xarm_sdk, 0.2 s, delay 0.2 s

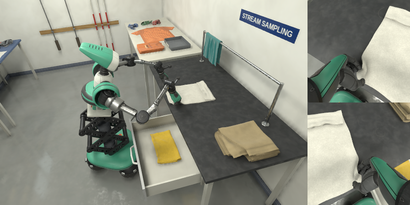R 615 -167 845, -7 56 -83, 56 -66 -49, 31, tips 15 24 124, 21 69 125, 4 70 125, -12 70 121, -28 71 109. L 616 58 843, -6 -56 -83, -56 -67 49, 30, tips 15 -24 125, 21 -69 125, 4 -69 125, -12 -70 121, -28 -72 109. Base. Camera 199 -1361 1830, 15 77 -62, 97 -25 -7
right.set_servo_cartesian([615.2, -167.3, 845.2, -149.2, -15.5, 31.2])
right.set_gripper_position(271)
right.move_thumb(15.0, 24.0, 124.2)
right.move_index(21.1, 69.4, 125.1)
right.move_middle(4.1, 69.8, 125.5)
right.move_ring(-12.2, 69.8, 121.2)
right.move_little(-27.7, 71.4, 109.0)
left.set_servo_cartesian([616.1, 58.1, 843.3, 149.5, -15.8, -30.5])
left.set_gripper_position(266)
left.move_thumb(15.2, -24.4, 124.5)
left.move_index(21.3, -69.4, 125.4)
left.move_middle(3.9, -69.4, 125.1)
left.move_ring(-12.4, -69.7, 121.5)
left.move_little(-27.7, -71.9, 109.2)
base.move(0.0, 0.0, 0.0)

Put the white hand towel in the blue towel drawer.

right.set_servo_cartesian([614.2, -188.3, 848.3, -149.2, -15.5, 31.3])
right.set_gripper_position(270)
right.move_thumb(14.8, 23.5, 124.3)
right.move_index(21.1, 69.2, 125.0)
right.move_middle(3.9, 70.6, 124.8)
right.move_ring(-12.0, 69.6, 121.1)
right.move_little(-27.7, 71.5, 109.0)
left.set_servo_cartesian([614.0, 80.5, 845.9, 149.5, -15.8, -30.5])
left.set_gripper_position(265)
left.move_thumb(15.1, -24.5, 124.5)
left.move_index(21.3, -69.3, 125.5)
left.move_middle(4.0, -69.9, 125.2)
left.move_ring(-12.4, -70.0, 122.1)
left.move_little(-27.0, -71.8, 108.8)
base.move(-0.2, 0.0, 0.0)
